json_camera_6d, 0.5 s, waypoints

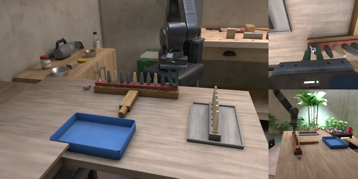R 173 -28 1013, 4 91 42, -96 -7 26, 17. Base. Camera 469, -4 -91 -41
{"arm": {"position": [0.173, -0.028, 1.013], "rotation": [-0.261, 0.412, -0.873, -0.964, -0.071, 0.255], "gripper": 0.017}, "base": [0.000, 0.000, 0.000]}

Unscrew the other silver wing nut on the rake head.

{"arm": {"position": [0.172, -0.027, 1.012], "rotation": [-0.124, 0.419, -0.899, -0.991, -0.013, 0.131], "gripper": 0.036}, "base": [0.000, 0.000, 0.000]}
